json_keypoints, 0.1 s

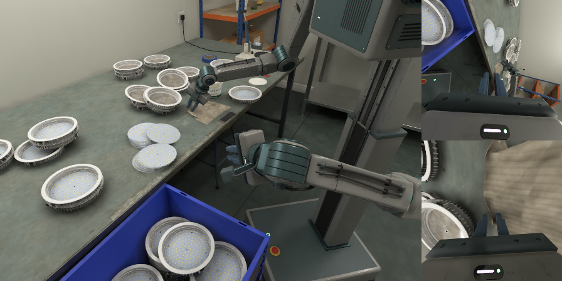R 492 -500 771, 38 -28 -88, -71 52 -47, 20. L 462 171 1003, 24 -83 -51, 10 -50 86, 12. Camera 607 657 1412, -15 -79 -59, -98 19 -1
{"right": {"points": [447.2, -466.8, 877.4, 506.6, -510.5, 780.6, 478.3, -489.9, 762.1]}, "left": {"points": [434.0, 270.5, 1064.2, 464.0, 163.2, 1016.7, 460.7, 179.5, 988.9]}}

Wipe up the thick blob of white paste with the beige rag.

{"right": {"points": [447.7, -467.0, 876.8, 505.8, -509.6, 779.2, 480.3, -491.0, 762.5]}, "left": {"points": [434.4, 270.5, 1064.1, 464.3, 163.2, 1016.7, 461.0, 179.4, 988.8]}}
